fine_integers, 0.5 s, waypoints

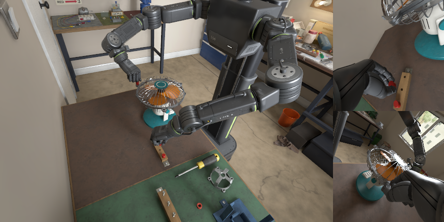R 575 -66 165, -4 11 -99, -40 91 12, 0, tips 29 55 85, 17 35 54, 5 34 53, -8 31 50, -18 32 46. L 610 230 70, 1 0 -100, -71 70 0, 7, tips 13 -29 105, 20 -50 106, 5 -47 105, -8 -34 53, -18 -33 48. Base. Camera 848 593 651, -42 -60 -68, -85 53 6
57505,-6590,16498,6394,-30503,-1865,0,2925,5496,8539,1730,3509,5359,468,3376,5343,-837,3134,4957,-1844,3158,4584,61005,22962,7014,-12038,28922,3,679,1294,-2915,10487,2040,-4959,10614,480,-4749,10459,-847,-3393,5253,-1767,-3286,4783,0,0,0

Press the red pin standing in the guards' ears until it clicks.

57363,-6701,15012,6387,-30482,-1791,0,2944,5510,8520,1737,3551,5386,463,3423,5389,-841,3127,4984,-1827,3158,4580,60353,22399,22298,-8385,30282,-29,0,1394,-4124,10086,1856,-4258,10289,502,-4266,10293,-842,-3386,4944,-1783,-3414,4397,-15,-6,3
